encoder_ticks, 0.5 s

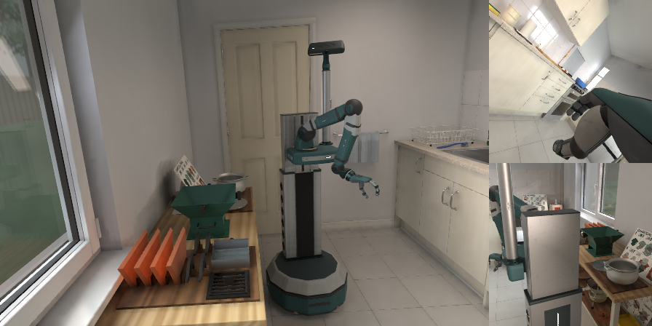R joints -37 57 143 -86 3, 386 262 65, 37 31 -88, 73 49 48, 51, tips 15 14 124, 21 80 125, 4 81 126. Torso joints 704. Base. Camera 1903 -584 668, -97 10 -23, 11 99 -6
1633,2702,3672,1072,2078,51,15,14,124,21,80,125,4,81,126,704,0,0,2048

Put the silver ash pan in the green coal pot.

1762,2662,3613,1185,2016,51,15,14,124,21,80,125,4,80,126,704,0,0,2048
